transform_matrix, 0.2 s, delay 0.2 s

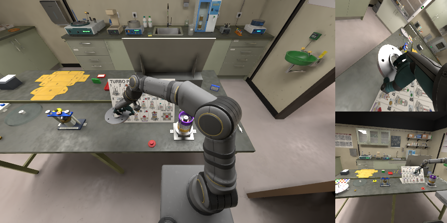R 372 375 234, -1 0 -100, 0 100 0, 22, tips 14 15 92, 14 61 92, 5 38 52. Base. Head 0 50. Camera 16 159 688, 64 0 -77, 0 -100 0
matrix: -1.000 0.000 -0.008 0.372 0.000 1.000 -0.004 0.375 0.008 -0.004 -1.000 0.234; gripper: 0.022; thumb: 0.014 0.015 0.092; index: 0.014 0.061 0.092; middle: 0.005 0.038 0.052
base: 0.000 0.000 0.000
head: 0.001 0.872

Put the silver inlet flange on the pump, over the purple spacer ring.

matrix: -1.000 0.000 -0.008 0.372 0.000 1.000 -0.002 0.375 0.008 -0.002 -1.000 0.235; gripper: 0.006; thumb: 0.015 0.040 0.083; index: 0.019 0.039 0.078
base: 0.002 -0.119 -0.003
